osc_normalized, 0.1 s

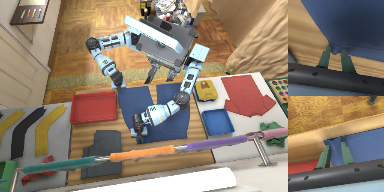R 443 -203 795, 0 0 -100, -59 81 0, 27. L 726 146 798, 38 28 -88, -59 80 -1, 27. Base. Camera 843 219 1835, -39 -19 -90, -48 88 2

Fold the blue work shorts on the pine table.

[0.000, 0.000, 0.000, 0.000, 0.000, 0.000, 0.64, 0.000, 0.000, 0.000, 0.000, 0.000, 0.000, 0.66, 0.000, 0.000, 0.000]
